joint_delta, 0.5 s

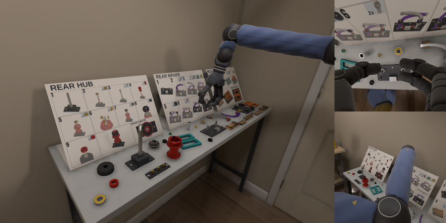R joints 103 82 -98 92 -85 5 -136, 672 -729 124, 16 9 -98, -53 -83 -17, 35, tips 0 -30 159, 15 28 160, -15 28 160. Torso joints 675. Base. Camera 548 162 421, 34 -86 -38, -92 -39 7

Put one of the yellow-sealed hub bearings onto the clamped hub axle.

R605442299477516506576501t500500500i500500501m500500501 B500500500
